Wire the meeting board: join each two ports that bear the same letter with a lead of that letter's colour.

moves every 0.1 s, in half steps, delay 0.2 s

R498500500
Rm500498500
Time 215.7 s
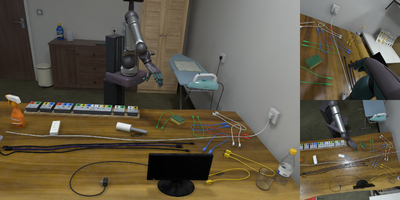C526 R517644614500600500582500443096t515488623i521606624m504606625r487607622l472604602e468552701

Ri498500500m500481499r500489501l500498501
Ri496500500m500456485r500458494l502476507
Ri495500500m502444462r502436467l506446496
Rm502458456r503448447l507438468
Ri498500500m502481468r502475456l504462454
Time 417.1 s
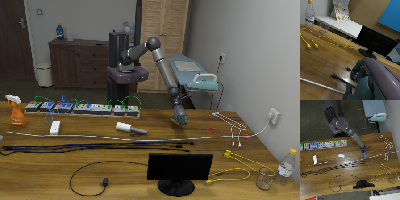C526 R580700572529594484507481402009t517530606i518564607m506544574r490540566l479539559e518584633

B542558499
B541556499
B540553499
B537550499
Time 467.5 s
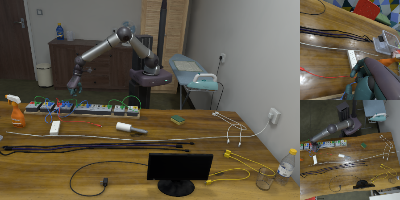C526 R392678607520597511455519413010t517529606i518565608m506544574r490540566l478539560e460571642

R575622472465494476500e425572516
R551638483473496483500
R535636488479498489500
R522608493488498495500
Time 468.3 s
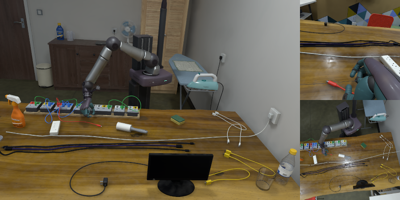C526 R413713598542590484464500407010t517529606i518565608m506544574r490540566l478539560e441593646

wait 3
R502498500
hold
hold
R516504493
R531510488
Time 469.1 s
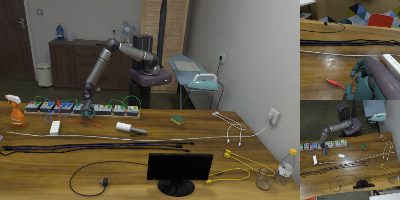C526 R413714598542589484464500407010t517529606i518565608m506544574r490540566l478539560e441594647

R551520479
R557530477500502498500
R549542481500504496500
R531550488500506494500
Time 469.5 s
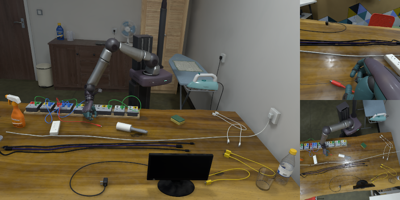C526 R419716595542589483464500407010t517529606i518565608m506544574r490540566l478539560e442594645

R516548495
R506540500
R502526502
R500516502
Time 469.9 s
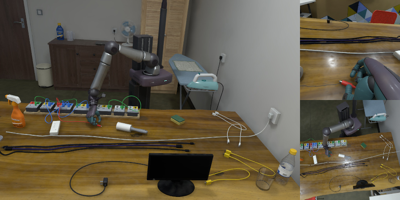C526 R424725593544588482462501408010t517529606i518565608m506544574r490540566l478539560e439601644

hold
hold
R502500500
hold
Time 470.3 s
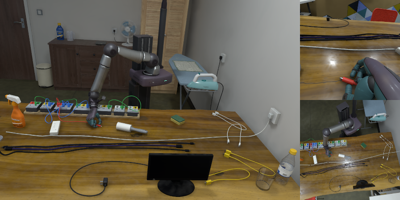C526 R424728593544588482461501408010t517529606i518564608m506544574r490540566l478539560e439603644

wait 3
Rt500501500
R500502500
R500504500
hold
R502498500t500500501i499501501
hold
hold
R502500502
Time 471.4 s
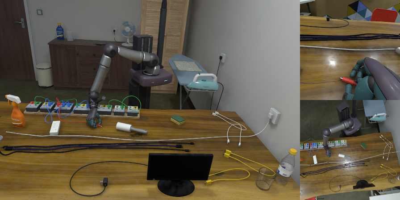C526 R424728593544588482461501408009t518530606i518564608m507544574r490540566l478539560e439603644

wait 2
Rt499504500i500495500
Rt500505500
Ri501495500
Ri501495500
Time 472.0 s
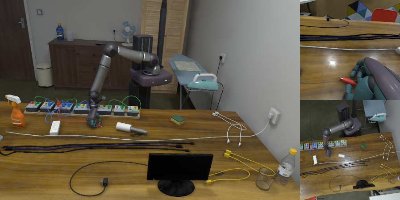C526 R424728593544588482461500408005t518532607i518561608m507544574r490540566l478539560e439602644

Ri501495500
Rt500498500i500499500
Rt500499498i500499498
Rt500503497i500497497m500500497r500500497l501500498
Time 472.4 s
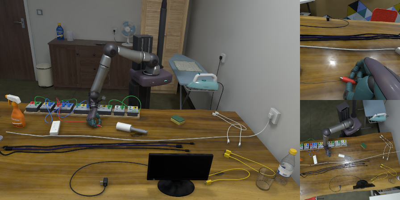C526 R424728593544588482461501408002t518534607i519558608m507544574r490540566l478539560e439603644

Rt500505497i501495497
Rt500503499i501496499m500500497r500500497l501500497
Rt500501500i500498500m500500497r500500497
Rm500500497l500500498
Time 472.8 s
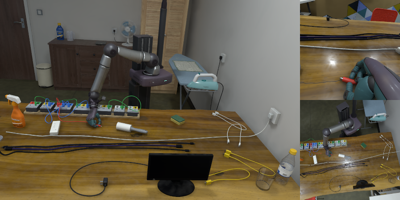C526 R424728593544588482461501408001t518534605i519557607m507544571r490540563l479539557e439603644

Rm500500497r500501497l500500498
Rm500500497l500501498
R502498500t500502499i501497499
R502488500t500503499m500500498r500501498l500501498
R500474500t500504498i501495498m500501498
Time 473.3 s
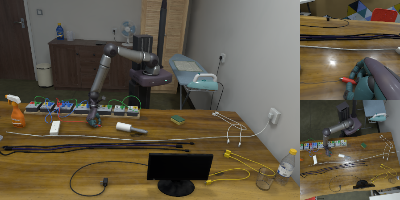C526 R424728593544588482461501408001t518534606i519557607m507544567r490541560l479540554e439603644

R496442502502502504500m500501498r500501498l500501498
R492410504504502508500m500501498r500501498
R484376507509504516500
R476356509515504523500t501505498i501494498m500500499l500501499
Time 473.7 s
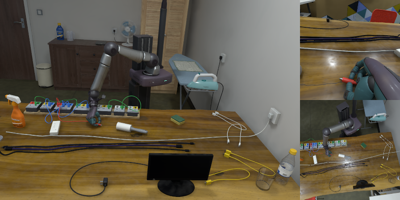C526 R424722593543589482461501408001t518534606i519556608m507545565r490542558l478541552e441595645

R461350516522506533500t501506498i501493497m500500499r499501499
R443358521526508541500t501508497i501493496
R420386530533512550500t501509496i502492495
R398414538537512558500t501510495i502491495
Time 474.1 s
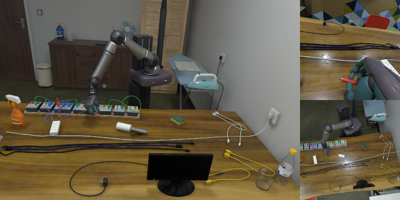C526 R418698596528595490458503409001t518534606i519556608m507545563r490543556l478542551e457571646

R380446544539512562500
R370468547539512564500
R364486549541514564500i501491494
R364500549541514564500
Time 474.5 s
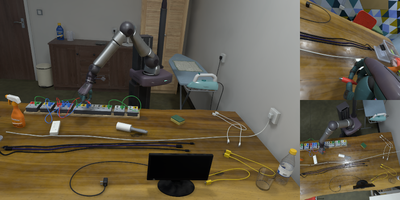C526 R398683603494599511449507414001t518535606i520556608m507545563r489543556l478542551e468565643

R364510547541512564500
R366516547541512564500e437562491
R386520542535510556500
R412522533528510545500
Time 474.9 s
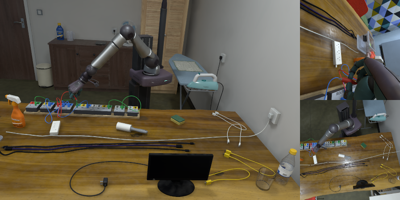C526 R373683612461585536440506420001t518535606i521556608m507545563r489543556l478542551e463573638

R447518521518506529500
hold
Rt501509495i499492495
Rt501506497i499495497m500500499
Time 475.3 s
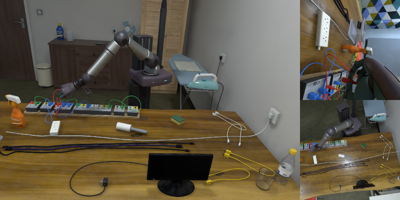C526 R357685618444565551435502424001t518535606i521556608m507545563r489543556l478542551e457581635

Rt501504498i499496498
hold
hold
Rm500500501
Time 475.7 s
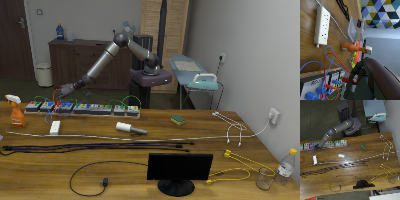C526 R357685618443565551435502424001t518535606i519556608m507545562r489543556l478542551e457582635

R500500502
hold
hold
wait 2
B496496500
